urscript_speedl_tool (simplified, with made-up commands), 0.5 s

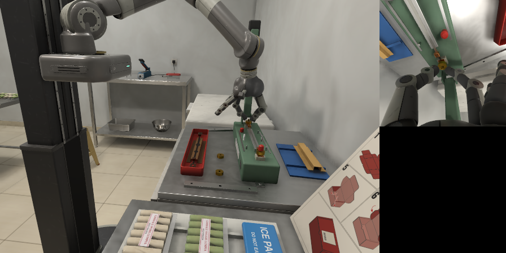R 247 255 924, 16 95 26, -86 1 51, 13, tips 0 -21 175, 30 123 158, 0 16 177, -30 123 158. Base. Camera 366, 1 32 95, 100 -3 0

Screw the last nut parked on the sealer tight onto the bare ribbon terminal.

speedl(in_tool([-0.001, -0.005, 0.000, -0.66, -0.01, -2.07]), a=5)
rq_move(233)
set_thumb([0.000, -0.001, 0.001])
set_index([0.000, -0.001, 0.001])
set_middle([0.000, 0.000, 0.001])
set_ring([0.000, 0.000, 0.000])
set_base([0.000, 0.000, 0.000])
